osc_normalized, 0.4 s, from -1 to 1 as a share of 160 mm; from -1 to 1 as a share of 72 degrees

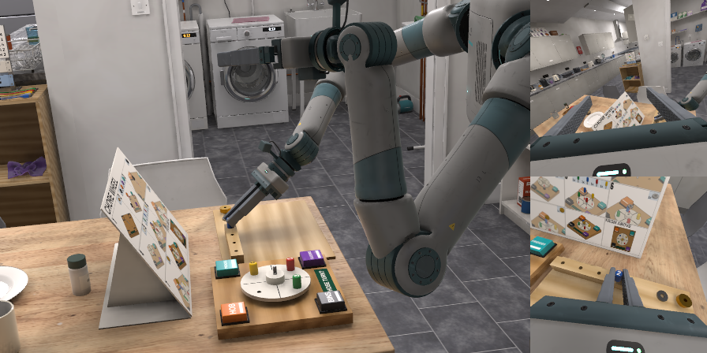R 692 -193 59, 74 28 -62, 35 -94 -1, 16. L 573 205 539, 70 -70 -14, -71 -70 -11, 128. Base. Camera 484 1402 738, 7 -94 -33, -100 -5 -6

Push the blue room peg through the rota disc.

[-0.010, 0.040, 0.259, 0.000, 0.000, 0.000, 1.00, 0.000, 0.000, 0.000, 0.000, 0.000, 0.000, -1.00, 0.000, 0.000, 0.000]
